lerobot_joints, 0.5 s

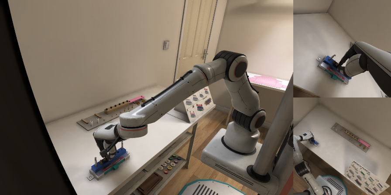R joints -67 36 83 -71 71 71, 461 555 863, 11 -15 -98, 99 1 11, 0, tips 22 52 176, 23 79 179, 9 62 94, -14 59 83, -31 58 76. Torso joints 423. Base. Camera -16 913 1406, 57 -71 -41, -76 -64 7
{"j1.pos": -67.1, "j2.pos": 36.1, "j3.pos": 83.2, "j4.pos": -70.5, "j5.pos": 70.9, "j6.pos": 70.9, "grip.pos": 0, "thumb_x.pos": 22.1, "thumb_y.pos": 52.0, "thumb_z.pos": 176.4, "index_x.pos": 23.2, "index_y.pos": 79.2, "index_z.pos": 178.8, "middle_x.pos": 9.4, "middle_y.pos": 62.2, "middle_z.pos": 94.2, "ring_x.pos": -14.4, "ring_y.pos": 59.3, "ring_z.pos": 83.5, "little_x.pos": -31.0, "little_y.pos": 57.8, "little_z.pos": 75.5, "t1.pos": 423.0, "forward.pos": 0.0, "left.pos": 0.0, "turn_left.pos": 0.0}

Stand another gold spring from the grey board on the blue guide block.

{"j1.pos": -65.9, "j2.pos": 31.8, "j3.pos": 90.2, "j4.pos": -69.4, "j5.pos": 62.1, "j6.pos": 80.0, "grip.pos": 0, "thumb_x.pos": 22.8, "thumb_y.pos": 56.4, "thumb_z.pos": 175.2, "index_x.pos": 23.8, "index_y.pos": 74.7, "index_z.pos": 177.4, "middle_x.pos": 9.4, "middle_y.pos": 62.5, "middle_z.pos": 93.8, "ring_x.pos": -14.5, "ring_y.pos": 59.3, "ring_z.pos": 84.1, "little_x.pos": -30.0, "little_y.pos": 57.8, "little_z.pos": 76.5, "t1.pos": 423.0, "forward.pos": 0.2, "left.pos": 0.0, "turn_left.pos": 0.0}
